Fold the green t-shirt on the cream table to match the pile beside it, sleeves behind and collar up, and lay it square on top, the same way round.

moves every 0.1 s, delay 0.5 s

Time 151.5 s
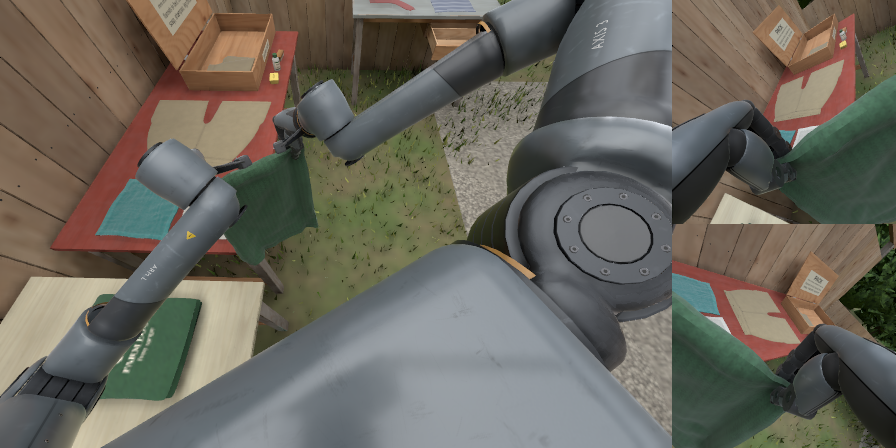C560 R473607366491599511442486580003t516530623i524550625m506550626r487548621e570522337 L432606336492599511557514419003t514469624i524451624m506449627r487451621e404599238

B510501578
B510501575
B509501571
B508501567
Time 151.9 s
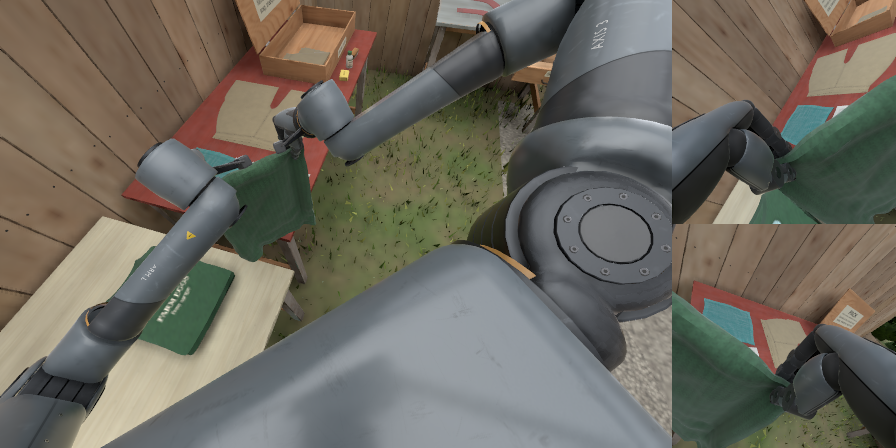C560 R473607365491599511442486580003t516530624i524550625m506550626r487548621e574522334 L432607336492599511557514419003t513469624i524451624m506449627r487451621e405599240

L501499499 B508501563
B508501558
B507501552
B506501546
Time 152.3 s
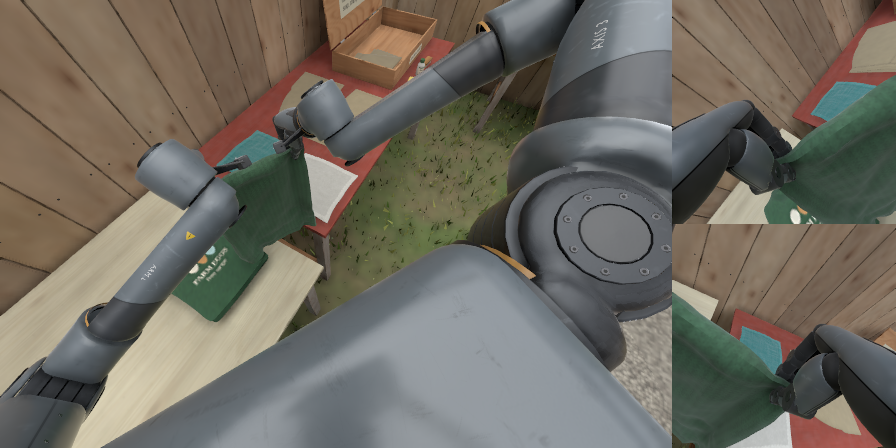C560 R473607366492599511442486580003t517530624i524550625m506550626r487548621e570522336 L432607336492599511557514419002t513469624i524451624m506449627r487451621e404599238

L501499500 B505501540
R502499500 B505501534
B504501527
L501500500 B502501520
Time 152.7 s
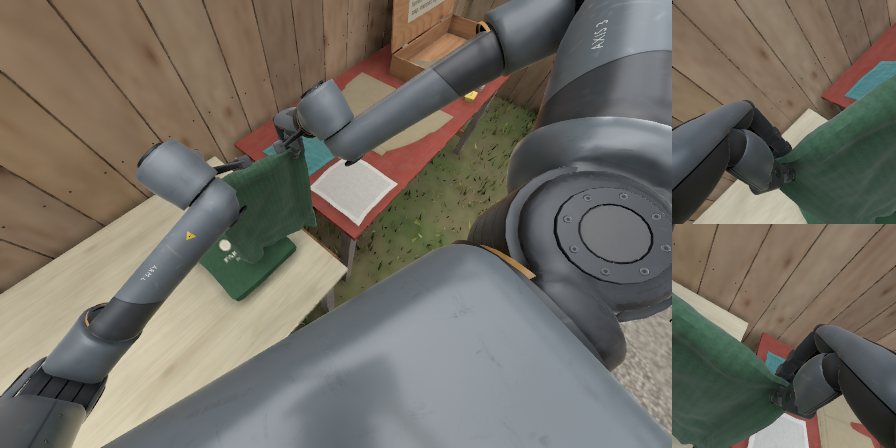C560 R473607366492599511442486580003t517530624i524550625m506550626r487548621e574522334 L432607336492599511557514419002t513469624i524451624m506449627r487451621e405599240

B501501513
R503499499 L502499500 B501501507
hold
hold
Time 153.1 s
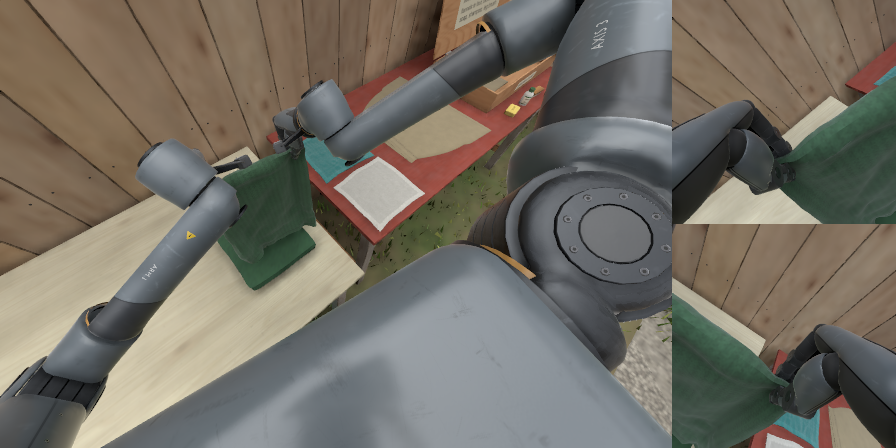C560 R473607366492599511442486580003t517530624i524550625m506550626r487548621e573522335 L432606336492599511557514419002t513469623i524451624m506449627r487451621e405599240

hold
hold
hold
B500500500
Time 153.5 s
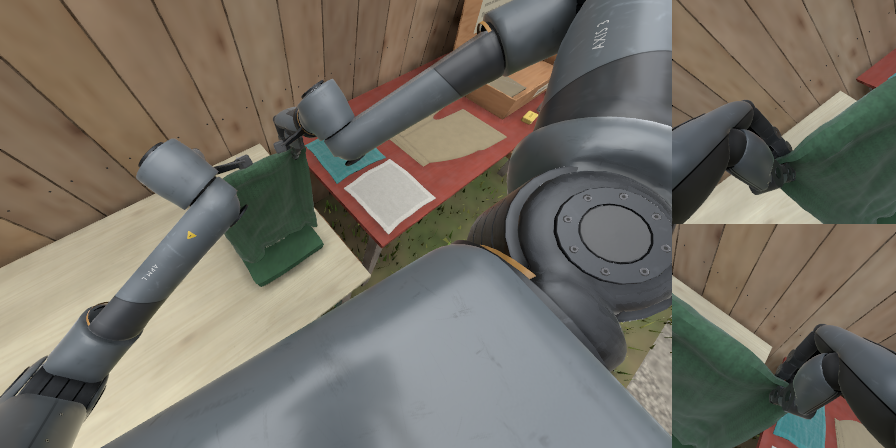C560 R474606366492599511442486580003t517530624i524550625m506550626r487548621e574522334 L433606336492599511557514419002t513469623i524451624m506449627r487451621e405599241

hold
hold
hold
hold
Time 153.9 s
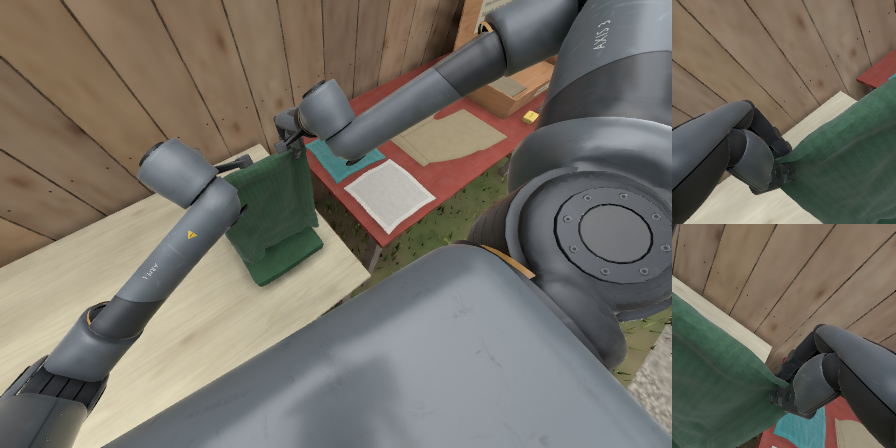C560 R474607366491599511442486580003t517530624i524550625m506550626r487548621e574522334 L433607336492599511557514419002t513469623i524451624m506449627r487451621e405599241

hold
hold
hold
hold
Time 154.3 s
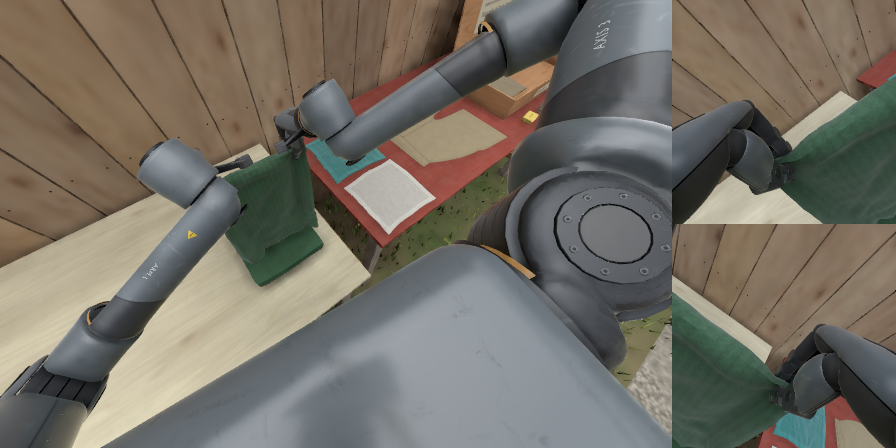C560 R474607366491599511442486580003t517530624i524550625m506550626r487548621e574522334 L432606336492599511557514419002t513469623i524451624m506449627r487451621e405599241

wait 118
R498499501 L499500501
R496499503501501500500 L497500503
R495500504 L496499504501500501500
R495500504501500500500 L495499504
R495499504501500501500 L494500505501500501500
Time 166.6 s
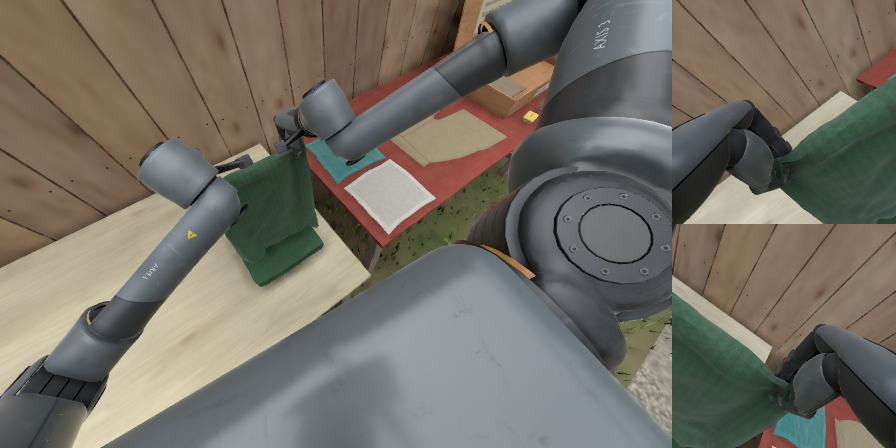C560 R474607366491599511442486580003t517530624i524550625m506550626r487548621e574522334 L432607336492599511557514419002t513469623i524451624m506449627r487451621e405599241

R494499505501500501500 L494499505502500501500
R493499507501500501500 L493499506
R492500507502500501500 L491500507501500501500
R490500509502500501500 L490500508502500502500
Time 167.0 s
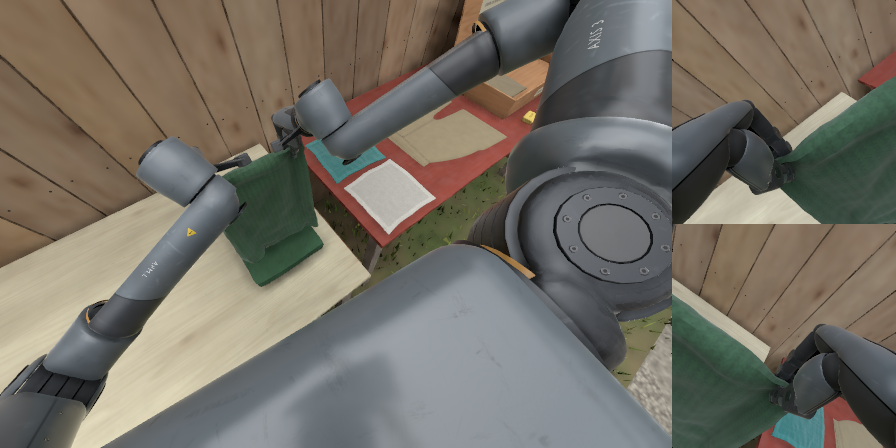C560 R472606367491599513443485581003t517530624i524550625m506550626r487548621e572522335 L431606338491599512557515419002t513469623i524451624m506449627r487451621e405598241

R489499510502499502500 L489499509503499502500
R488499512503499502500 L488499511
R487499513503500502500 L487499512502500502500
R485499514503500502500e486502505 L486499514503500502500
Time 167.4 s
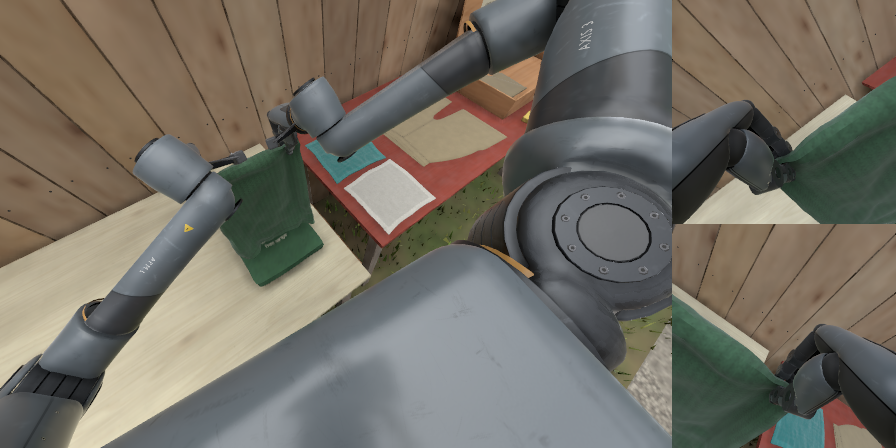C560 R468606371490598515443482580003t517530624i524550625m506550626r487548621e569523336 L427606342490598514557518420002t513469623i524451624m506449627r487451621e404597242

R484499515503499502500e485502505 L484499514504500502500
R483499516503499503500e486505505 L482499515504499502500
R482500517504500503500 L482499517504499503500
R481499519504500503500 L482499518504500503500
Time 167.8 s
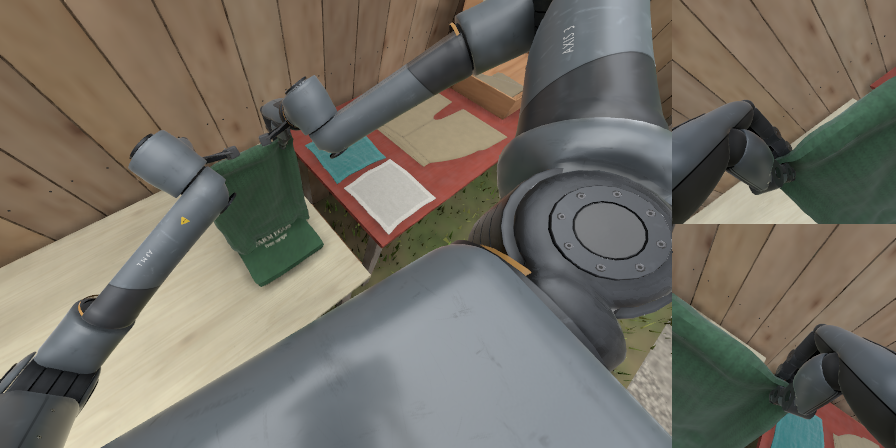C560 R463606376488598518443478579003t517530624i524550625m506550626r487548621e565525339 L422606346487598517557521421002t513469623i524451624m506449627r487451622e403596242

R482500520504499503500 L482500519504500503500
R481499521504499503500 L481500519504499503500e496493506
R481500521504500503500 L481499520504499503500
R481499521505500503500 L480499520504500503500
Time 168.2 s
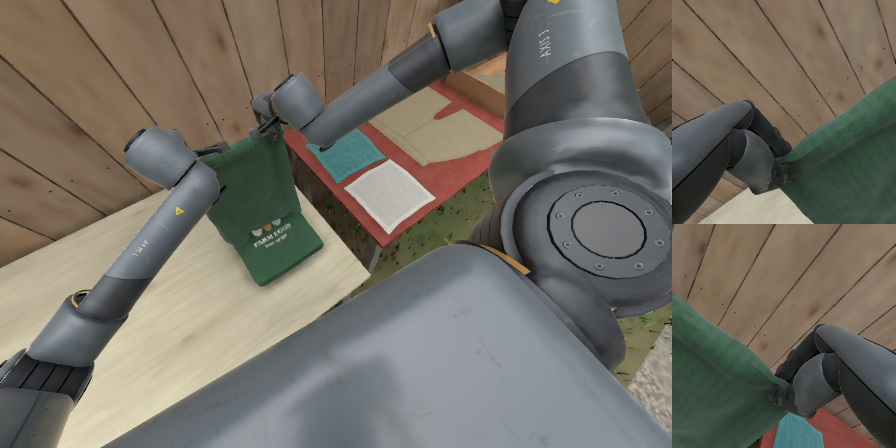C560 R455606383484596522443472578003t517530624i524550625m506550626r487548621e559527341 L415606353484596522557528422002t513469623i524451624m506449627r487451622e402594244

R481499521504499503500e482510503 L481499520504500503500
R481499521504499503500e483509502 L482499520504500503500
R482499520504500503500e482514502 L482499520505500503500
R483500519504500503500e485514501 L482500519504500503500
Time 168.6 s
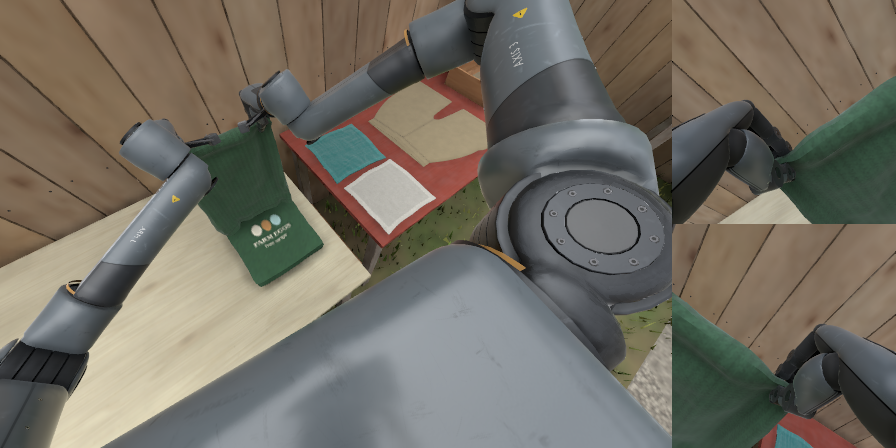C560 R445606394479594528444465575003t517531624i524550625m506550626r487548621e551532343 L405606364479594528556535425002t513469623i524451624m506449627r487451622e401591247

R483499519504500503500e485513500 L484500518504500503500
R484500518504500503500e484514500 L485500517504499502500
R485500517504499503500 L485499516504499502500
R487499516503499503500 L487499515503500502500
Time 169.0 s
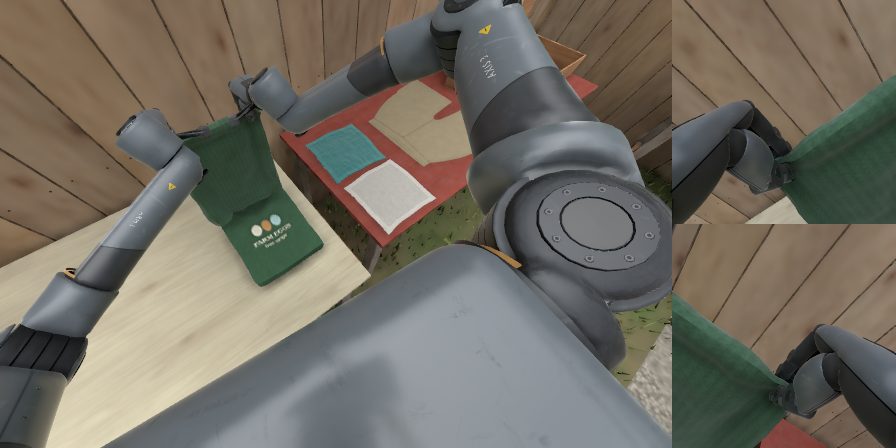C560 R438606402476591533445459573003t517531624i524550625m506550626r487548621e543537344 L397606372475591533554541427002t513469623i524451624m506449627r487451622e401589251

R489500514503500502500 L489500513503500502500
R489498513503500502500 L489499512503500502500
R490500511502500502500 L490500511502500502500
R491499510502500502500 L491499509502500502500
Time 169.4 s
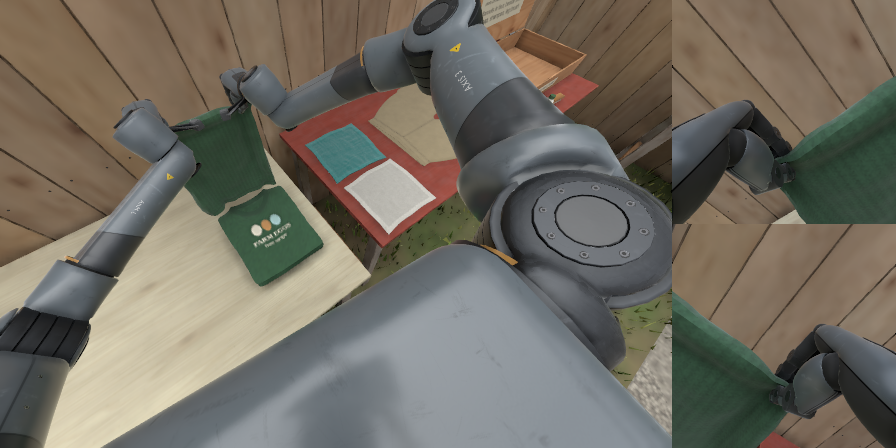C560 R430606410472588537447453570003t517531623i524551625m506550626r487548621e536543344 L390606380472588537554547430002t513469623i524451624m506449627r487451622e403586256

R492500509502500501500 L492500508502500501500
R494499507502500501500 L494499507502500501500
R495499506 L495499506
R496499506501500501500 L496499505501500501500
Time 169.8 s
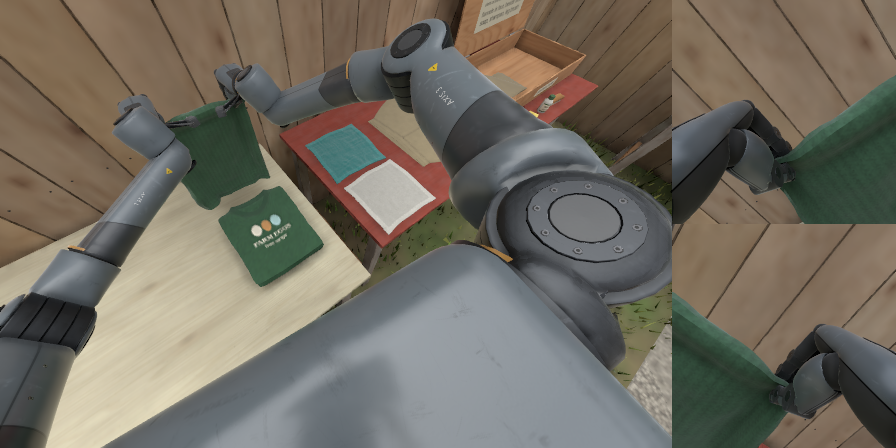C560 R425606417469586540448449569003t517531623i524551625m506551626r487548621e530549343 L385606387469586540552551431002t513469623i524451624m506449627r487451622e405584260

R496499505502500501500 L496499504
R496500504 L496499504501500501500
R497500503 L497499503
R499499502 L498500501
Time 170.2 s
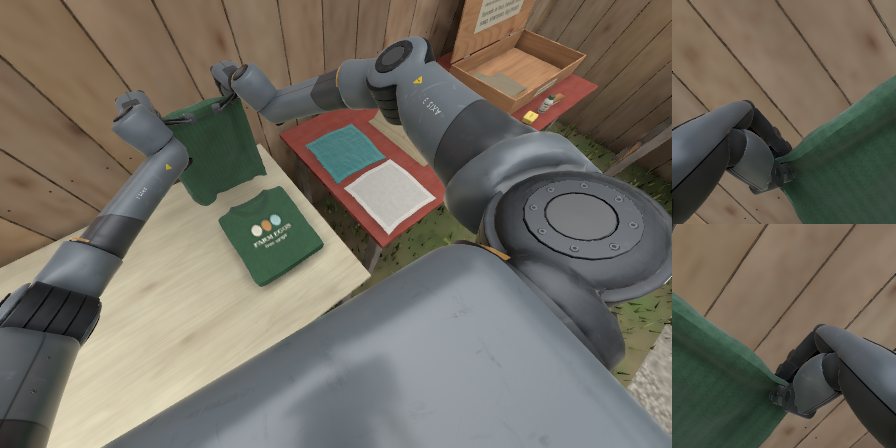C560 R422606420468585542449447568003t517531623i524551625m506551626r487548621e526553341 L382606390468585542552553432002t513469623i524451624m506449627r487451622e406583262

hold
R500499499
hold
hold
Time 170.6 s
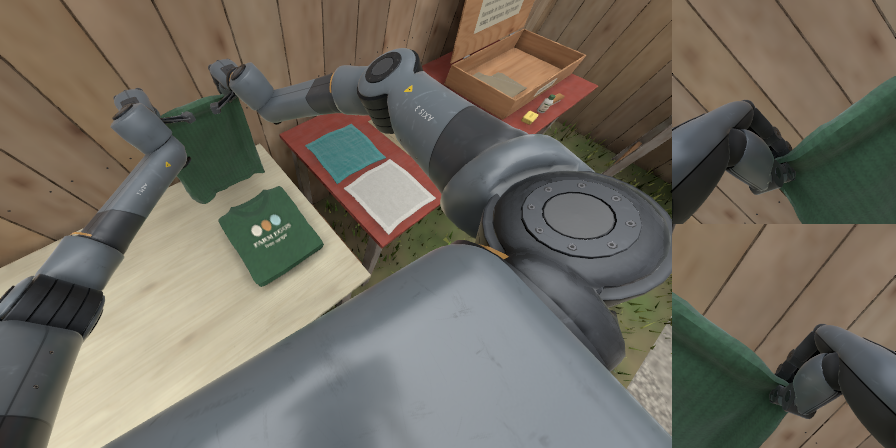C560 R420606422468584543449446567003t517531623i524551625m506551626r487548621e523555340 L380606392467584543551554433002t513469623i524451624m506449627r487451622e407582264

hold
hold
hold
hold
L500499500501500500500
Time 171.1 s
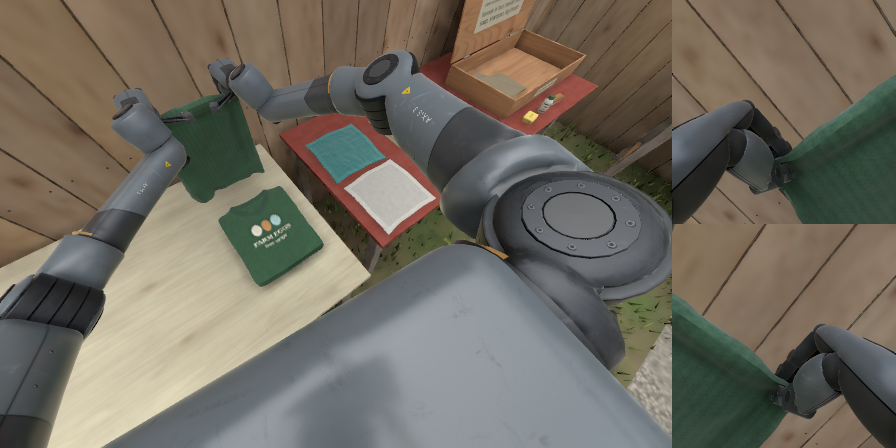C560 R420606422467584543449446567003t517531623i524551625m506551626r487548621e522555340 L380606392467584543551554433002t513469623i524451624m506449627r487451622e407582264

hold
hold
hold
hold
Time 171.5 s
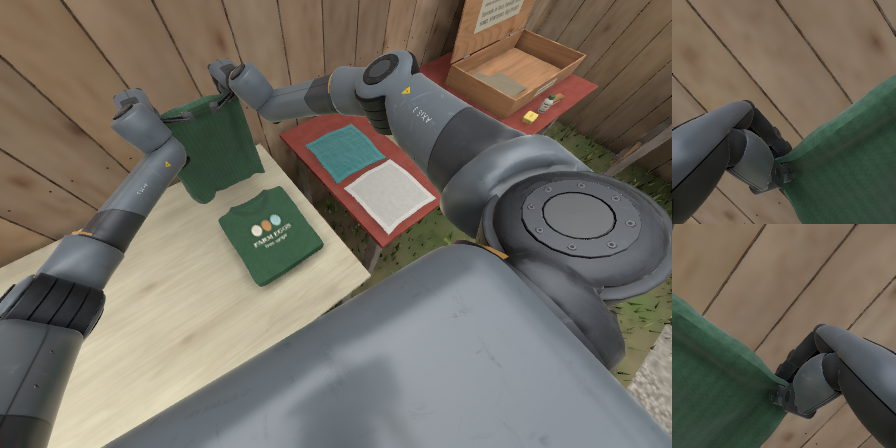C560 R420606422467584543449446567003t517531623i524551625m506551626r487548621e522555340 L380606392467584543551554433002t513469623i524451624m506449627r487451622e408582264

hold
hold
hold
R501501500500499501500 L501501499
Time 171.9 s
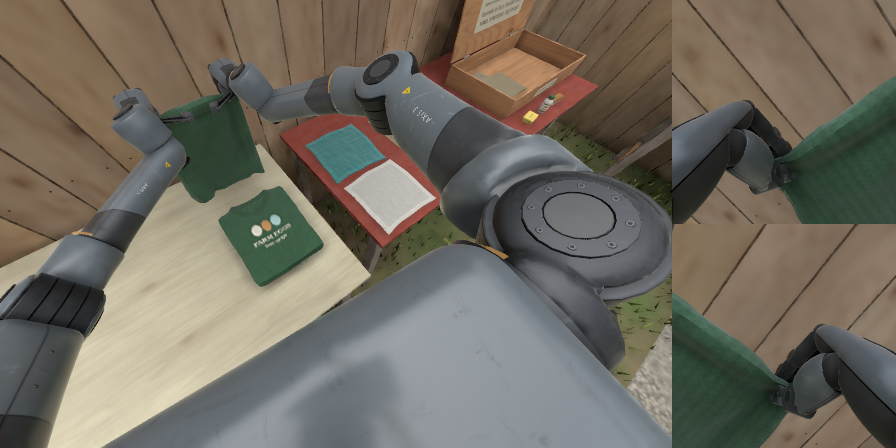C560 R420606422468584543449446567003t517531623i524551625m506551626r487548621e522555340 L380606392467584544551555433002t513469623i524451624m506449627r487451622e408582264

R501503500 L501503500
R502504500 L501504500
R501504500 L501504500
R501504500 L501505500
R501505500e499502499 L501506500
R502506500e500503499 L501507500
R502507500e499505499 L501507500
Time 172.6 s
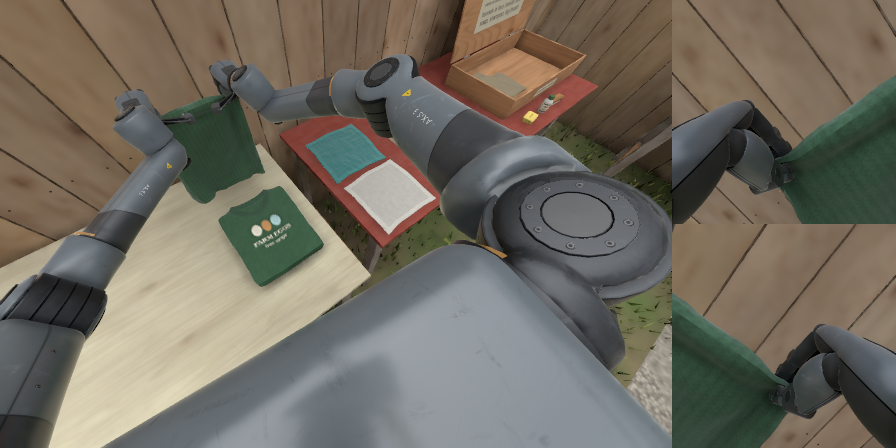C560 R420608422466584543449446567003t517531623i524551625m506551626r487548621e523557340 L380607392467584544551554433002t513469623i524451624m506449627r487451622e408582264

R502509499 L502508500
R502510499501501500500 L502509499
R502510499 L502510499
R503511499 L502511499
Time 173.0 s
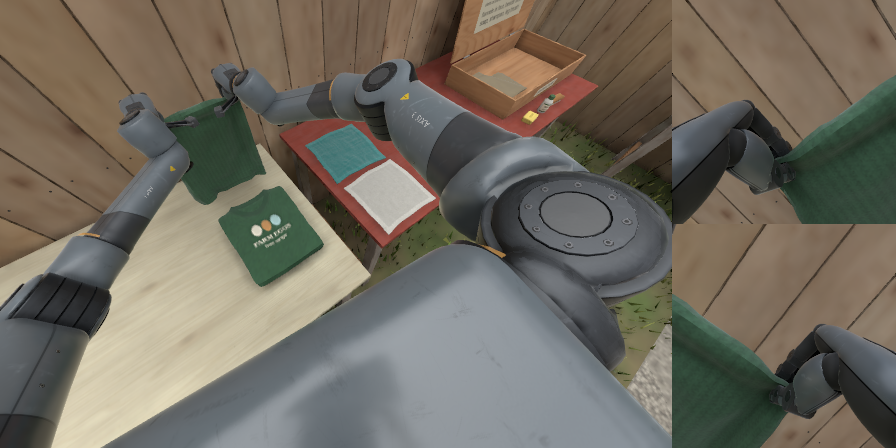C560 R421610423467584543449446567003t517531623i524551625m506551626r487548621e522558339 L381610392467584544551555433002t513469623i524451624m506449627r487451622e409583265

R503512498 L502512498
R503513498 L502513498
R503515496 L503515497
R504516494 L504517494
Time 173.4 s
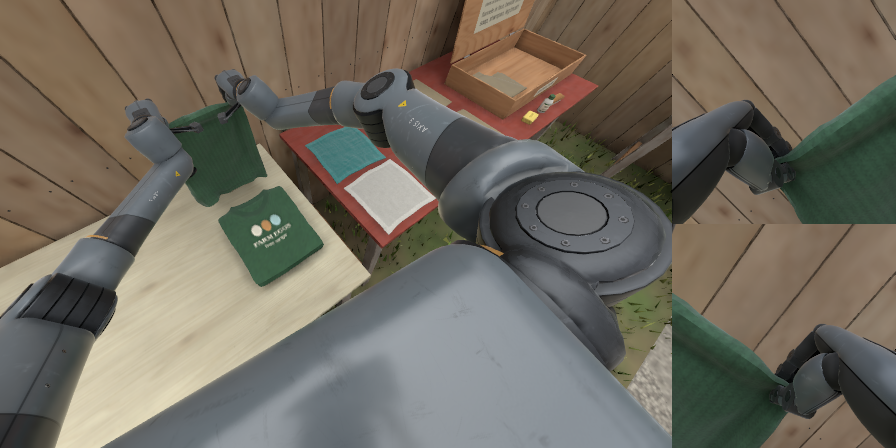C560 R422614423467584544449445567003t517531623i524551625m506551626r487548621e522562338 L381614392467584544551554433002t513469623i524451624m506449627r487451622e410584265

R506515492 L506516492e497506493
R507513490 L507513490e496506491
R509508489 L508508488
R511503486e519493507 L511503486
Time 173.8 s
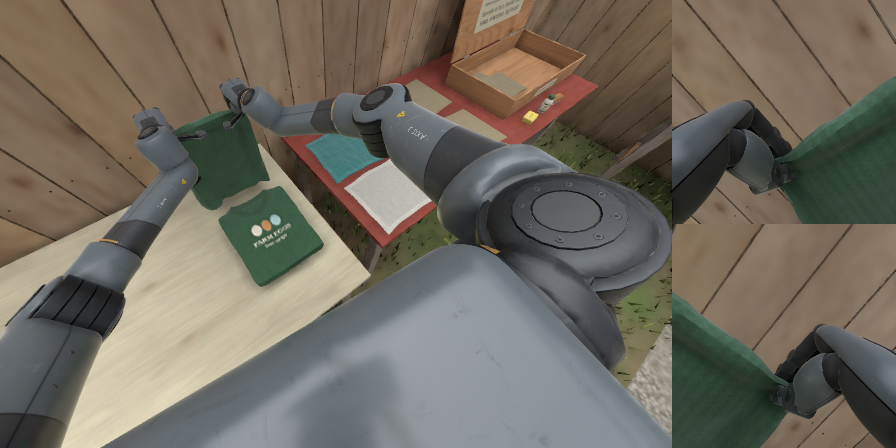C560 R423620422467584544449445567003t517531623i524551625m506551626r487548621e522567337 L382620392467584543551554433002t513469623i524451624m506449627r487451622e412586264

R513501483499500500500 L512501483
R514501482 L513501482499501500500
R514501482499500499500 L513501482
R513501482 L513501482499500499500
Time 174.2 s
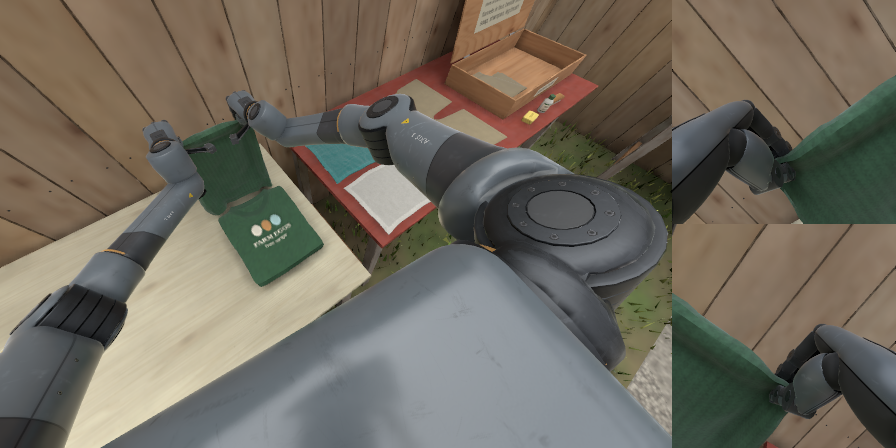C560 R426626418467584544450445567003t517531623i524551625m506551626r487548621e526569337 L385626387467584544551555433002t513469623i524451624m506449627r487451622e411589261

R513500482499500499500 L512501482
R513501483e517491503 L513501483499500499500
R512500484499500499500 L512500484
R511501484498500499500 L512500485499500499500e496503489
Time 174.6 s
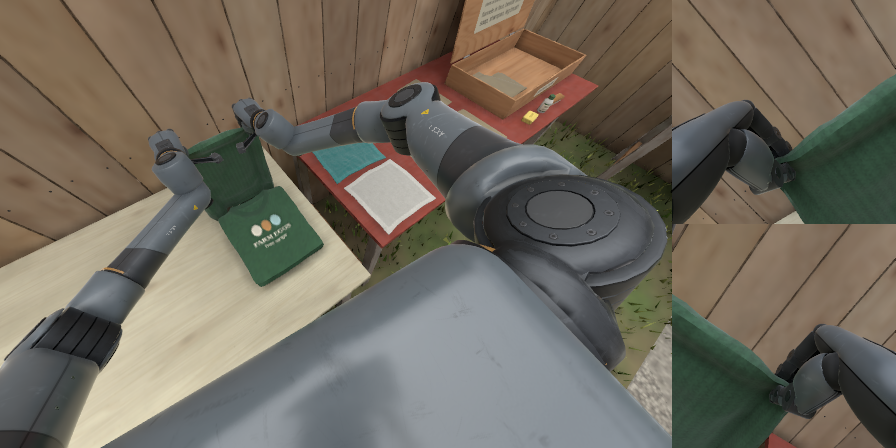C560 R432627409468584543449446567003t517531623i524551625m506551626r487548621e536566340 L392627379468584543551554432002t513469623i524451624m506449627r487451622e408593253

R511501485 L511501485498500499500e496502490
R510502487499499499500 L509502486e498504491
R509503488 L509503488e500505491
R508504489 L508504490e500504493
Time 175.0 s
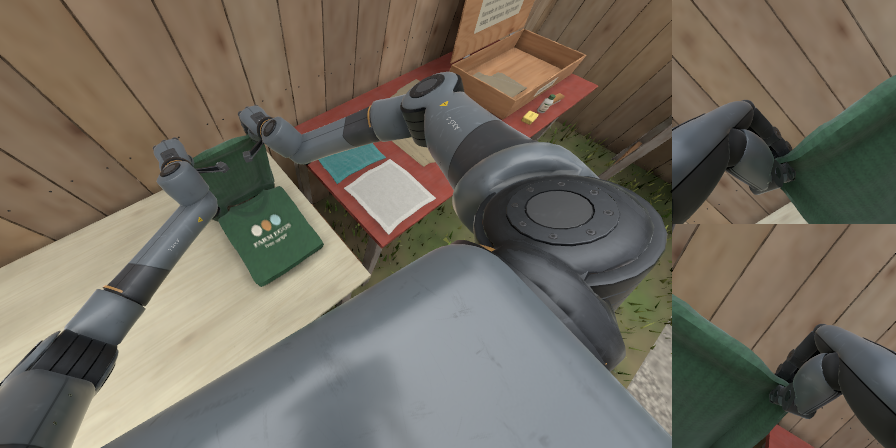C560 R437627402469585541449448568003t517531623i524551625m506551626r487548621e543562342 L397628372469585542551552432002t513469623i524451624m506449627r487451622e407597247

R508505491 L507505490499500499500
R507506492499500499500 L507506491
R506506492 L505506492
R505506493 L505507493
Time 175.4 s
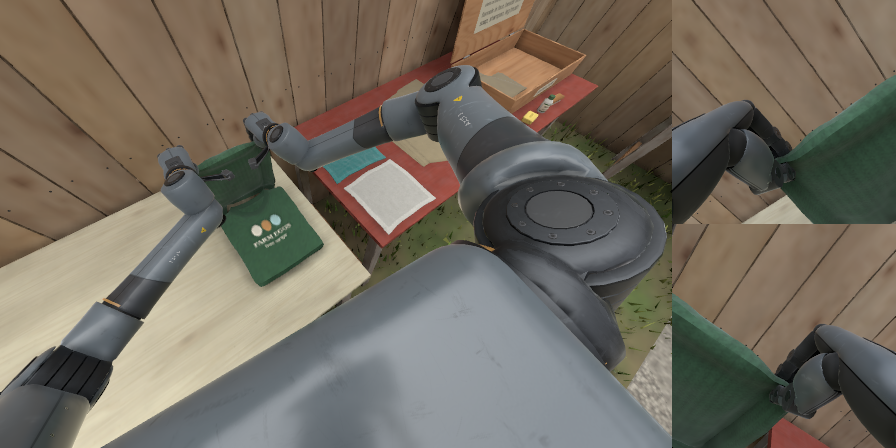C560 R441628397469586540448450569003t517531623i524551625m506551626r487548621e548561342 L401628367470586541552551431002t513469623i524451624m506449627r487451622e406599242

R504506494 L504506494
R504505495 L504506495
R504505496 L503505495
R503505496 L503504496499500500500
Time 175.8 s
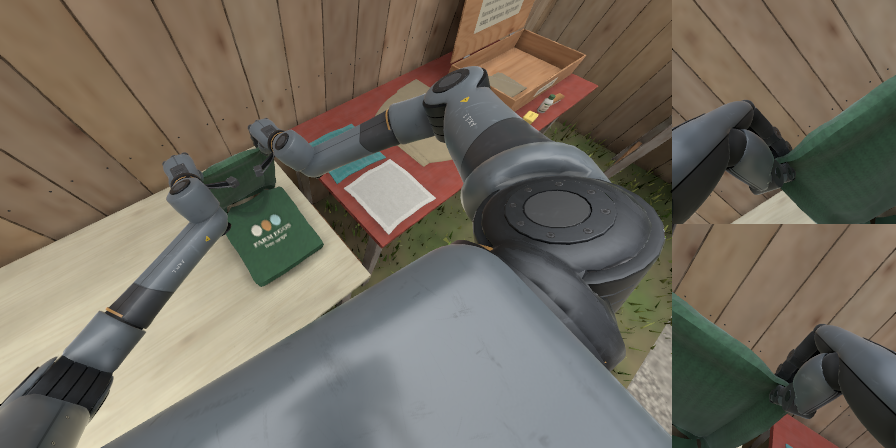C560 R445632392470587539447451569003t517531623i524551625m506551626r487548621e551562342 L404631362471587540552550431002t513469623i524451624m506449627r487451622e406600239

R502504496 L502504496
R502503497 L502504497
R502503497 L502503497
R502503497 L502502497
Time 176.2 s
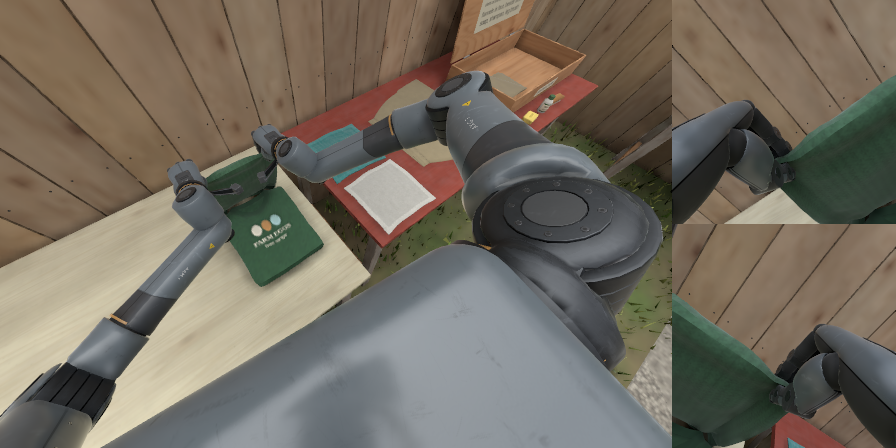C560 R446634391470587539447451569003t517531623i524551625m506551626r487548621e553563341 L406634360471587540552550431002t513469623i524451624m506449627r487451622e407602237

hold
hold
L500500500
hold
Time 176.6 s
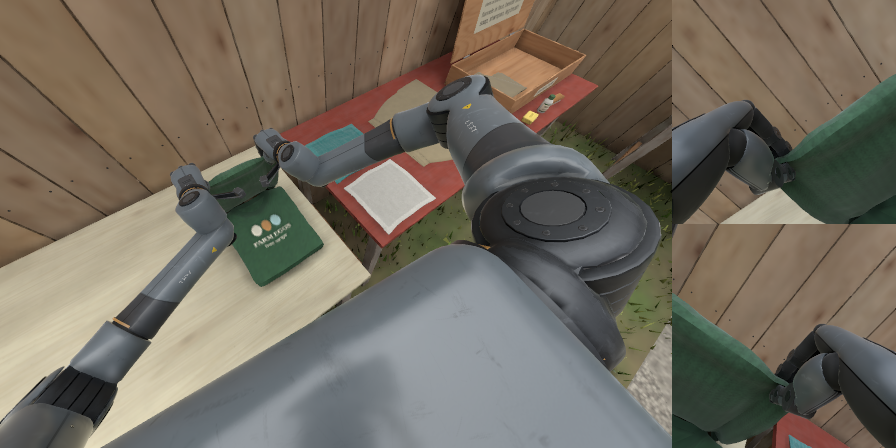C560 R447635389470587539447451569003t517531623i524551625m506551626r487548621e553564341 L407636359471587539552549430002t513469623i524451624m506449627r487451622e407602236

hold
hold
hold
hold
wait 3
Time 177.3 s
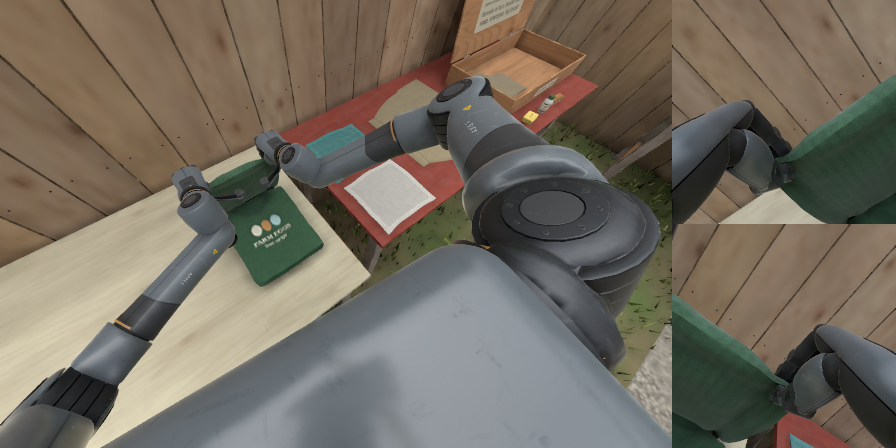C560 R447636389470587539447451569003t517531623i524551625m506551626r487548621e553565341 L407636359471587539552549430002t513469623i524451624m506449627r487451622e408603236

R502501499499501500500 L501501498
R503502497 L502502497
R503503496e499498501 L503503496
R503504496e499497501 L503504495
R504504495500500499500e503502499 L504504495
R504505494e503503499 L504505494
R505506493 L505506493
R506507493 L506508492
R507509491 L507509491
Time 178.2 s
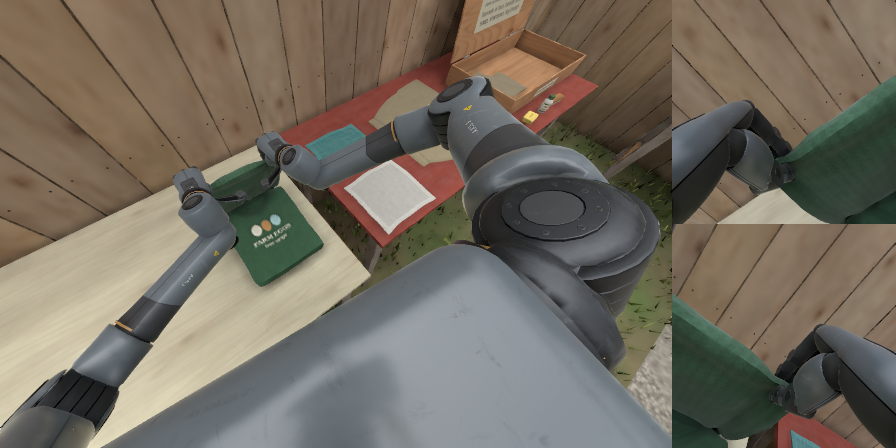C560 R448637388470587539448451570003t517531623i524551625m506551626r487548621e553564341 L408638357471587539552549430002t513469623i524451624m506449627r487451622e408603235

R507509490 L507510490500500499500
R509511489 L508511489e501502493
R509512488 L509512488e501502493
R510514487 L510514487
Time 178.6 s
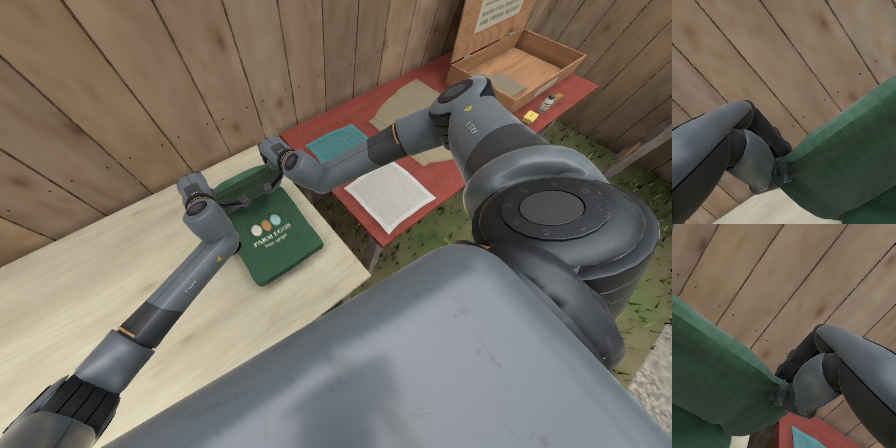C560 R450640385471588538448452570003t517531623i524551625m506551626r487548621e555565340 L410640355471587539552549430002t513469623i524451624m506449627r487451622e409604233

R511515487 L510516486
R511516486 L511516486
R511517485e504507496 L512517485
R512518484e503507496 L512518484
